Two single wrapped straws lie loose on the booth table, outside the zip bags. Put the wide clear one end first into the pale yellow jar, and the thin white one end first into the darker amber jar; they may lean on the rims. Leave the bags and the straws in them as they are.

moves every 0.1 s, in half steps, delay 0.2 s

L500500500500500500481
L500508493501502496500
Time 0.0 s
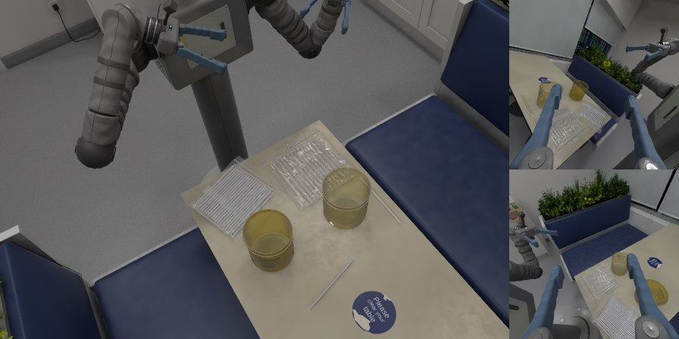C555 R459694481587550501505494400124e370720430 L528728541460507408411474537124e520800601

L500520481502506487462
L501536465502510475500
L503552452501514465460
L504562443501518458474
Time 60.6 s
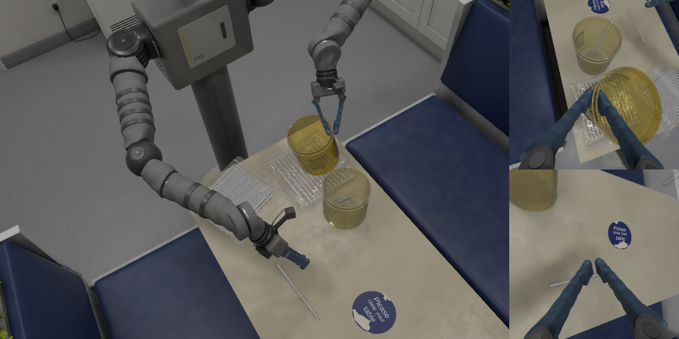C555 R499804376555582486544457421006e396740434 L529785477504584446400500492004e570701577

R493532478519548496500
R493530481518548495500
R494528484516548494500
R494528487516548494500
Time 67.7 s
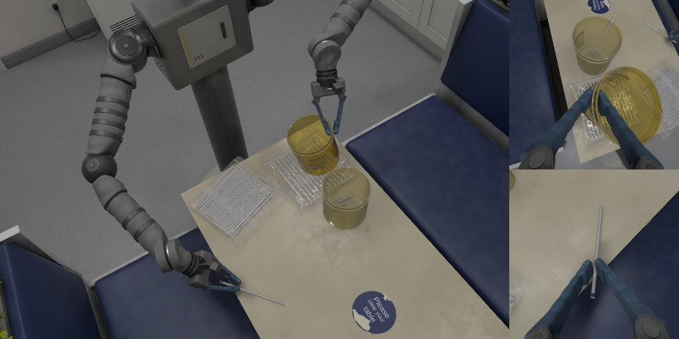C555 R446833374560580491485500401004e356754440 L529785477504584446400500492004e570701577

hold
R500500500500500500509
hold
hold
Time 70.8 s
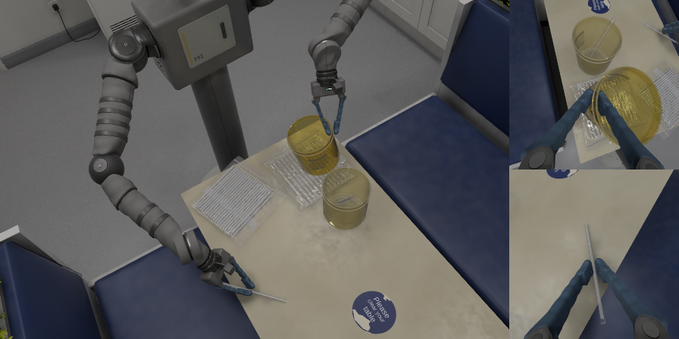C555 R456830369556580479465500406005e362753438 L529785477504584446400500492004e570701577

R500514500
R500514500
R500514500
R500516500
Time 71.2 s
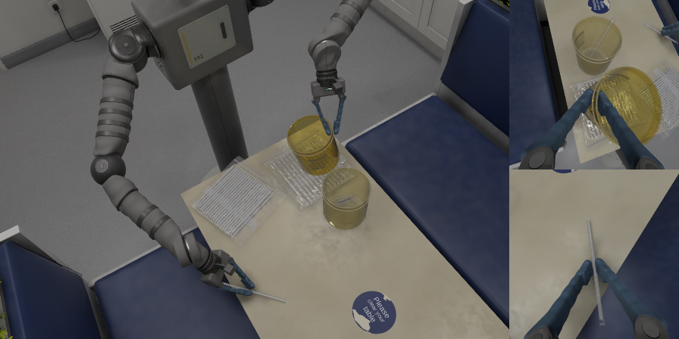C555 R456833370557580481468500405005e363755439 L529785477504584446400500492004e570701577

R500500500
hold
hold
hold
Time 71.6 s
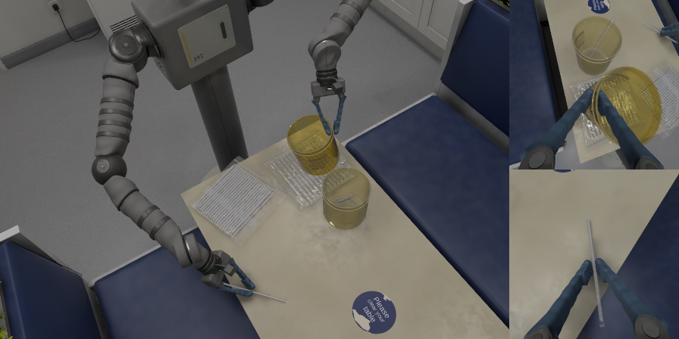C555 R456833370557580481468500405006e363755439 L529785477504584446400500492004e570701577

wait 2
R500504500
R497508501
R491508503
R480508508
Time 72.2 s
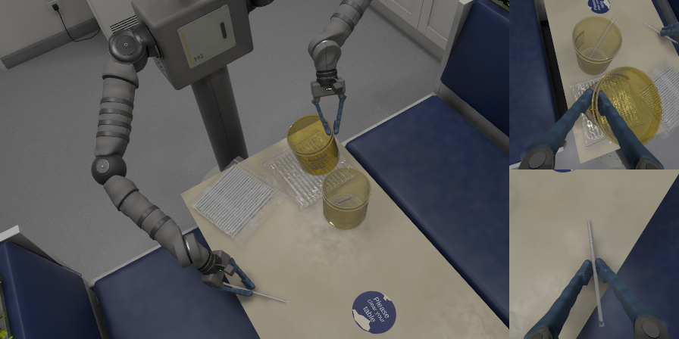C555 R456833370557580480468500405006e363755439 L529785477504584446400500492004e570701577

R465506513
R454506515
R454506515
R461506512
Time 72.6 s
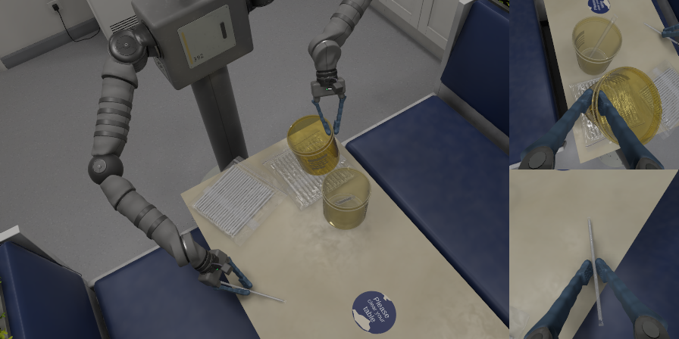C555 R452833371557580480467500405006e359754440 L529785477504584446400500492004e570701577

R475506510
hold
hold
R496506502
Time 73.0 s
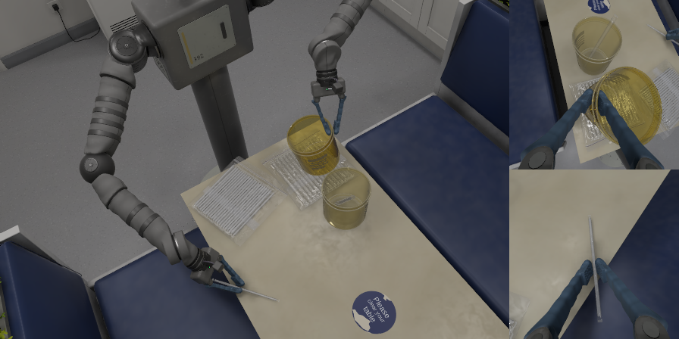C555 R448833373557580480468500405006e354754441 L529785477504584446400500492004e570701577

hold
R497506501
hold
R500500500500500500500
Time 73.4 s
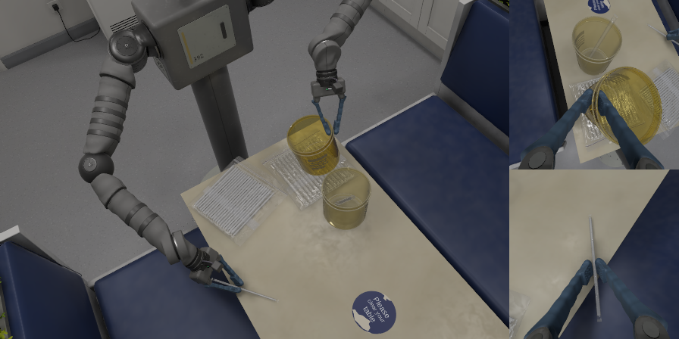C555 R447833373557580480468500405005e353754441 L529785477504584446400500492004e570701577

hold
hold
hold
R500500500500500500512
hold
